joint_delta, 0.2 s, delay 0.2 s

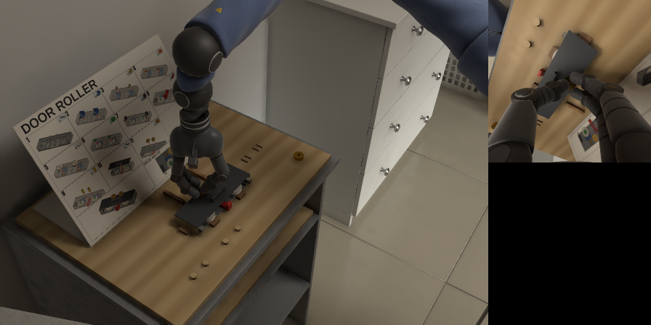R joints 13 108 -27 114 -70 11 153, 474 -723 78, 0 1 -100, 73 -69 0, 0, tips 0 -12 174, 15 10 178, -15 12 177. Torso joints 625. Base. Camera 956 55 1023, -44 -57 -69, -79 61 0

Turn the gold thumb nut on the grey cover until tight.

R510499492503500494566499t500506498i500492496m500493497 B500500500
